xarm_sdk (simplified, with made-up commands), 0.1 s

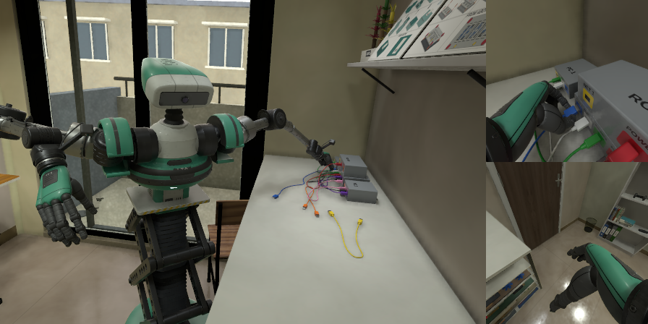R 416 -336 215, 15 44 -88, 94 -34 -1, 96, tips 15 -12 123, 21 106 124, 4 106 125, -13 107 122, -28 104 102. L -52 958 33, 33 45 -83, 66 -73 -13, 5, tips 17 -33 124, 15 -62 125, 7 -45 63, -10 -43 56, -22 -42 51. Base. Camera 1141 -396 568, -81 51 -29, 52 85 5
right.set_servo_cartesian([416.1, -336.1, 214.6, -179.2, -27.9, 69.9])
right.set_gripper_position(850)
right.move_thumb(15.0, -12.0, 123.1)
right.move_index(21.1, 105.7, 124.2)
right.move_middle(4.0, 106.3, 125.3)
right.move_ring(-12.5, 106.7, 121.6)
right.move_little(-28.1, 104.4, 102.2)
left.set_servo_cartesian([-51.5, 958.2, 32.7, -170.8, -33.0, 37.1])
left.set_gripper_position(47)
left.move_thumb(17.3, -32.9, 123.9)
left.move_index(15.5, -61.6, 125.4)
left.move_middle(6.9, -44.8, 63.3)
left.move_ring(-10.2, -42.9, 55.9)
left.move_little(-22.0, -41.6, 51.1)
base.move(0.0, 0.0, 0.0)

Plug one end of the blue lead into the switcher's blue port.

right.set_servo_cartesian([415.8, -336.1, 215.0, -179.2, -27.9, 69.9])
left.set_servo_cartesian([-50.5, 958.5, 34.4, -170.8, -33.2, 37.1])
left.set_gripper_position(0)
left.move_thumb(16.3, -40.9, 121.9)
left.move_index(16.5, -50.6, 122.3)
left.move_middle(6.9, -44.8, 63.4)
left.move_ring(-10.3, -43.0, 55.5)
left.move_little(-21.3, -42.0, 51.6)
base.move(0.1, 0.1, 0.0)
